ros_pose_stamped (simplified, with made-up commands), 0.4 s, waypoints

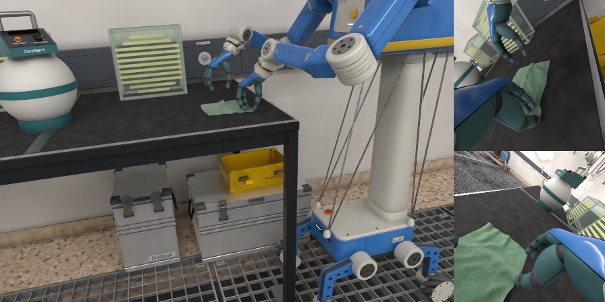R 528 -230 902, 0 11 -99, 100 -4 -1, 48, tips 15 15 124, 21 78 125, 4 78 125. L 452 -73 847, 0 -1 -100, -70 71 0, 16, tips 15 -32 124, 21 -63 125, 4 -62 125. Base. Camera 818 1095 1172, -21 -90 -37, -97 25 -6
right_pose: {position: {x: 0.5276, y: -0.2304, z: 0.9017}, orientation: {x: -0.719, y: -0.693, z: -0.037, w: 0.040}}
right_gripper: {position: 0.0478}
right_thumb: {thumb_x: 0.0147, thumb_y: 0.0152, thumb_z: 0.1243}
right_index: {index_x: 0.0214, index_y: 0.0777, index_z: 0.1252}
right_middle: {middle_x: 0.0040, middle_y: 0.0783, middle_z: 0.1250}
left_pose: {position: {x: 0.4523, y: -0.0734, z: 0.8475}, orientation: {x: 0.380, y: -0.925, z: 0.003, w: 0.003}}
left_gripper: {position: 0.0156}
left_thumb: {thumb_x: 0.0149, thumb_y: -0.0318, thumb_z: 0.1245}
left_index: {index_x: 0.0210, index_y: -0.0626, index_z: 0.1254}
left_middle: {middle_x: 0.0040, middle_y: -0.0624, middle_z: 0.1253}
base: {forward: 0.0000, left: 0.0000, turn_left: 0.000}

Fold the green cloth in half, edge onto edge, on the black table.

right_pose: {position: {x: 0.5278, y: -0.2306, z: 0.9015}, orientation: {x: -0.719, y: -0.693, z: -0.037, w: 0.040}}
right_thumb: {thumb_x: 0.0148, thumb_y: 0.0149, thumb_z: 0.1243}
right_index: {index_x: 0.0214, index_y: 0.0776, index_z: 0.1252}
right_middle: {middle_x: 0.0041, middle_y: 0.0789, middle_z: 0.1250}
left_pose: {position: {x: 0.4530, y: -0.0728, z: 0.8428}, orientation: {x: 0.380, y: -0.925, z: 0.003, w: 0.003}}
left_gripper: {position: 0.0159}
left_thumb: {thumb_x: 0.0150, thumb_y: -0.0315, thumb_z: 0.1245}
left_index: {index_x: 0.0208, index_y: -0.0626, index_z: 0.1249}
left_middle: {middle_x: 0.0041, middle_y: -0.0629, middle_z: 0.1257}
base: {forward: 0.0001, left: 0.0005, turn_left: -0.001}
